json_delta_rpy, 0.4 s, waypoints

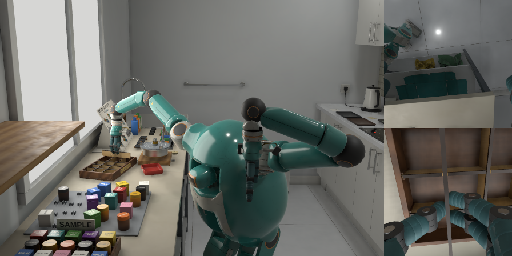R 91 -814 82, 8 2 -100, 79 60 8, 0, tips 0 -8 144, 12 7 146, -12 7 146. L 267 359 272, -1 0 -100, 76 65 0, 126, tips 0 75 145, 12 -74 147, -12 -74 147. Base. Camera 1132 1156 722, -61 -76 -23, -78 62 0

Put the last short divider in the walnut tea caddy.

{"right": {"position": {"x": 0.8, "y": 0.0, "z": -2.7}, "rotation": {"roll": -0.2, "pitch": 0.2, "yaw": 0.3}, "thumb": {"thumb_x": 0.0, "thumb_y": 20.8, "thumb_z": -11.7}, "index": {"index_x": 0.0, "index_y": -15.5, "index_z": -7.7}, "middle": {"middle_x": 0.0, "middle_y": -16.0, "middle_z": -8.1}}, "left": {"position": {"x": 0.4, "y": -0.3, "z": 0.3}, "rotation": {"roll": 0.2, "pitch": -0.5, "yaw": 0.0}}, "base": {"forward": -0.4, "left": 0.5, "turn_left": 0.0}}
